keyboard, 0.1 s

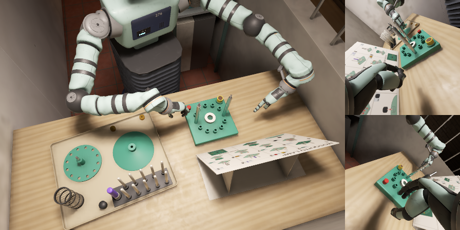R 15 887 466, 0 100 0, 97 0 25, 34, tips 13 16 104, 20 62 105, 6 62 105. L 396 900 514, 0 100 0, 80 0 60, 0, tips 28 -65 80, 24 -89 104, 5 -34 54. Base. Camera 1000, 0 89 46, 100 1 0

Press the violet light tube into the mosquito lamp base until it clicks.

R> a13 r6 s18 e4
